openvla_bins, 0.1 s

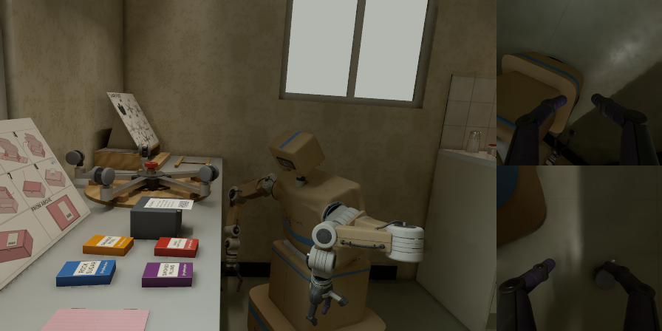R -100 662 1780, -5 99 -15, -100 -6 -4, 72, tips 0 -44 146, 0 44 146. L 224 472 1041, 6 89 45, -70 36 -62, 36, tips 0 26 146, 0 -26 146. Base. Camera 1125, 6 -98 -19

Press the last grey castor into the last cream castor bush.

121 132 133 124 155 133 145 128 128 128 128 128 128 128 128 128 128 128 128 72 128 128 128 128 128 128 128 128 128
